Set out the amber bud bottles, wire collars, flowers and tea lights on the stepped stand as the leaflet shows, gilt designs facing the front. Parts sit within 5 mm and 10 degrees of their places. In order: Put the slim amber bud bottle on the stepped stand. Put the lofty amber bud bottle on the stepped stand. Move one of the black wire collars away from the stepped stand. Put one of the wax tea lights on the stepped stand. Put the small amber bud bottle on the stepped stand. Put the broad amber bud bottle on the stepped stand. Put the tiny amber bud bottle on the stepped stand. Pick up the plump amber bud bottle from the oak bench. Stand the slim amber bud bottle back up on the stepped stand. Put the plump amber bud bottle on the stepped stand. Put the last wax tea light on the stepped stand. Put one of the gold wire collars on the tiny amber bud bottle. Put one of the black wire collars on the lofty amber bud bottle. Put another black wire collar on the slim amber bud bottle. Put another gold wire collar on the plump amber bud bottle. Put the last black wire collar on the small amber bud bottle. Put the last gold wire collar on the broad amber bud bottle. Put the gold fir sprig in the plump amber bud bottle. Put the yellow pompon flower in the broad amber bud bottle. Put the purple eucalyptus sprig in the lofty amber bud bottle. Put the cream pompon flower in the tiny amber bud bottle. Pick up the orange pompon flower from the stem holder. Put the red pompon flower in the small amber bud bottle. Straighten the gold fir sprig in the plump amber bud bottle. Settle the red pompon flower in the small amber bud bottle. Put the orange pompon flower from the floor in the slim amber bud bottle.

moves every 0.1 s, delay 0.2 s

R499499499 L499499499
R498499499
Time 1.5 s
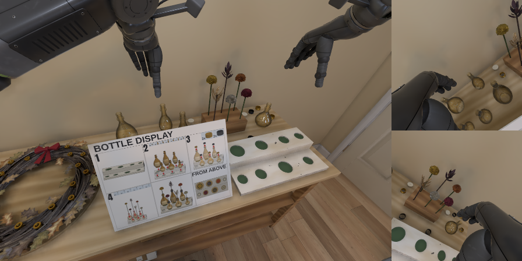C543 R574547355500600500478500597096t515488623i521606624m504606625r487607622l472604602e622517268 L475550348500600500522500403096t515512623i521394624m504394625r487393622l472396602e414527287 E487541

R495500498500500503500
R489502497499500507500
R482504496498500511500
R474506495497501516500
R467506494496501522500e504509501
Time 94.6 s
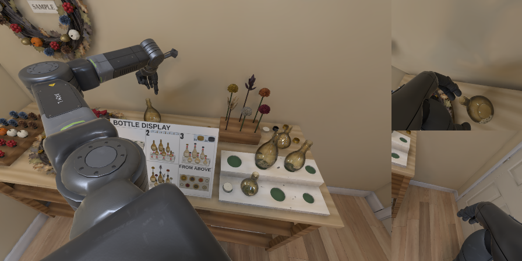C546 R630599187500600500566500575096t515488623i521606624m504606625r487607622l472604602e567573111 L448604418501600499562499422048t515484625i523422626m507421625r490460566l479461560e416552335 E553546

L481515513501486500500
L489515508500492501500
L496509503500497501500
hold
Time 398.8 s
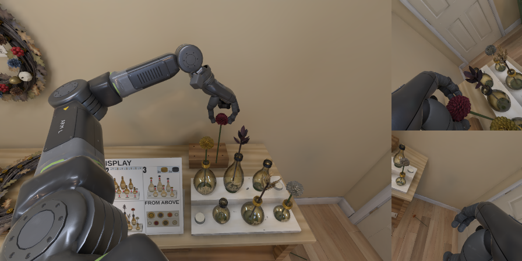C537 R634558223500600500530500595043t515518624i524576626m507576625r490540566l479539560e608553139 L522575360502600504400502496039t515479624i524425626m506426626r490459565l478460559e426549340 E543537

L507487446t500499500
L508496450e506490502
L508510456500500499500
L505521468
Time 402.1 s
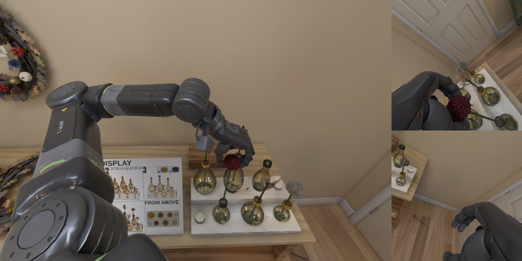C537 R634558223500600500530500595043t515518624i524576626m507576625r490540566l479539560e608553139 L526587325502600509400503497040t515480625i524425626m506426626r490459565l478460559e426550340 E543537

L499505500
L499512499
L499524499
L500533499
L500540499
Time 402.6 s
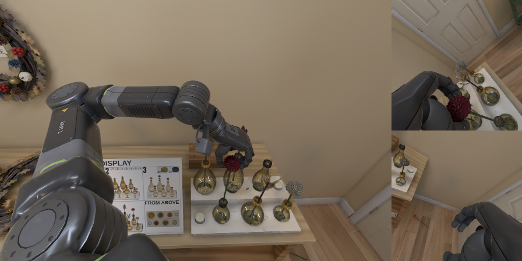C537 R634558223500600500530500595043t515518624i524576626m507576625r490540566l479539560e608553139 L526589325502600509400503497040t515480625i524425626m506426626r490459565l478460559e425551340 E543537

L500542499
L500539499e500509501
L499534500e501508500
L499524500e500504501
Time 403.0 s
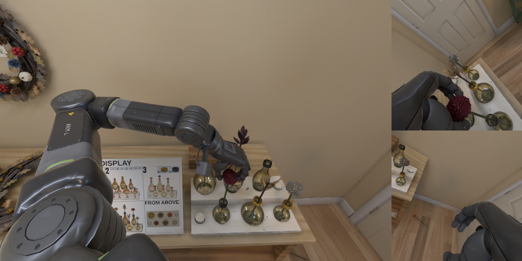C537 R634558223500600500530500595043t515518624i524576626m507576625r490540566l479539560e608553139 L526604324502600509400502497040t515480625i524425626m506426626r490459565l478460559e425556340 E543537

L499515500e501503500
L500506500e502503500
Le500502500
L500500501
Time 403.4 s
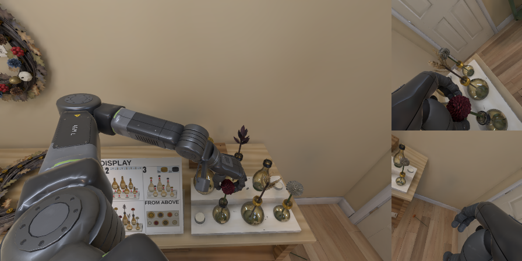C537 R634558223500600500530500595043t515518624i524576626m507576625r490540566l479539560e608553139 L526615324502600509400503497040t515480625i524425626m506426626r490459565l478460559e426558340 E543537

hold
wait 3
L500500501
L500501502
L499502502
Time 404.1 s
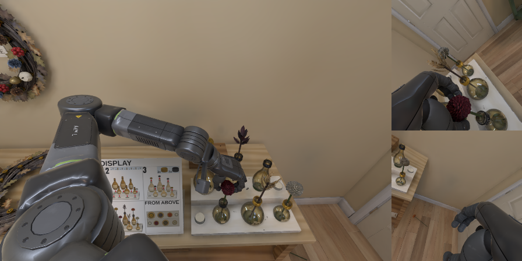C537 R634558223500600500530500595043t515518624i524576626m507576625r490540566l479539560e608553139 L526616324502600509400503497040t515480625i524425626m506426626r490459565l478460559e426558340 E543537

L499503501
L501502500500500501500
L503501499t500499500i500501500
L502500500501500501500
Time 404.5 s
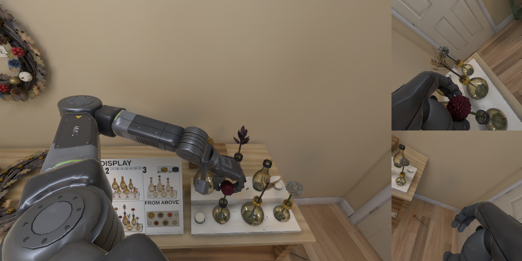C537 R634558223500600500530500595043t515518624i524576626m507576625r490540566l479539560e608553139 L526617324502600509400503497040t515480625i524425626m506426626r490459565l478460559e426559340 E543537

Lt500501500i500499500m500499500
Lt500502500i500498500m500498500
L500499500t500502500i500497500m500497500
Lt500503500i500497500m500497500
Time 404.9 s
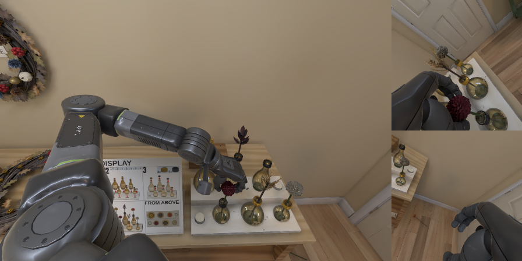C537 R634558223500600500530500595043t515518624i524576626m507576625r490540566l479539560e608553139 L527617324501599510400501497041t515481625i524425626m506425626r490459565l478460559e427559341 E543537

Lt500506500i500495500m500495500
Li500497500r500500501l500500501
hold
Lt500501500
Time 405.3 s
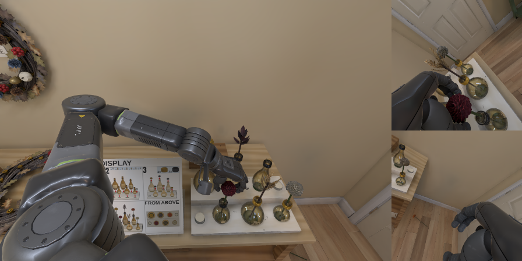C537 R634558223500600500530500595043t515518624i524576626m507576625r490540566l479539560e608553139 L527617324501599510400501497050t515485625i524420626m506420626r490459565l478460559e427559341 E543537

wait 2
L499489501t500505500i500495500m500495500r500501500
L500477501t500506500i500493500m500494500
L500468500
L501465500499499500500
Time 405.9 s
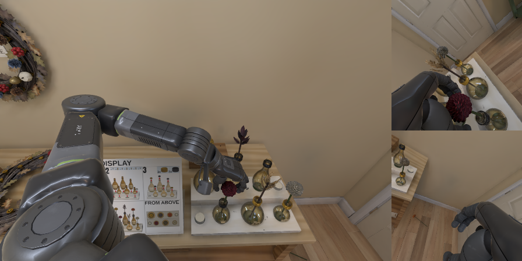C537 R634558223500600500530500595043t515518624i524576626m507576625r490540566l479539560e608553139 L527616324501599510400501497055t515488625i524419626m506418626r490459566l478460560e427558341 E543537

L507461501499496500500
L516459502498492500500e521481508
L529470503497486500500e536482514
L539483504497482500500
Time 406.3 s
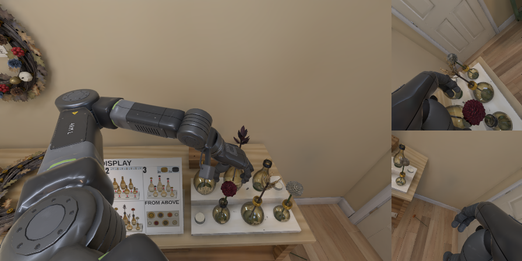C537 R634558223500600500530500595043t515518624i524576626m507576625r490540566l479539560e608553139 L528602324501600509400502495065t515493625i524413626m506413626r490460566l478460560e428554341 E543537

L543493503496481499500
L543495503496481499500
L542496503497481499500
L539496503497482499500
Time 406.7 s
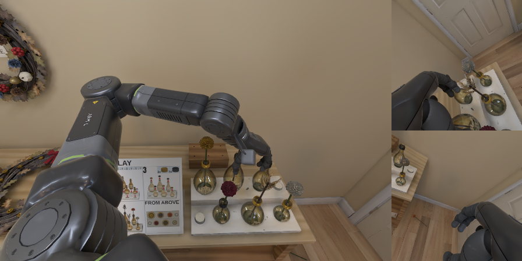C537 R634558223500600500530500595043t515518624i524576626m507576625r490540566l479539560e608553139 L542593325500600505404501473066t515493625i524413626m506413626r490460566l478460560e445548347 E543537

L528502502498486499500
L516508502499492499500
L506508501500496500500
hold
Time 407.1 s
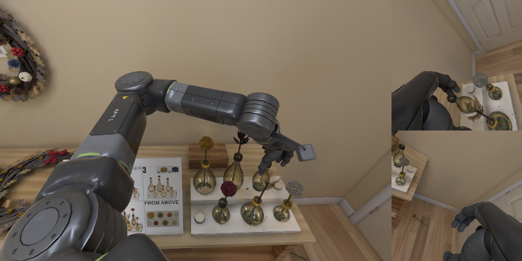C537 R634558223500600500530500595043t515518624i524576626m507576625r490540566l479539560e608553139 L557593326500600500413500450066t515493625i524413626m506413626r490460566l478460560e464546349 E543537

hold
hold
L499499500
hold
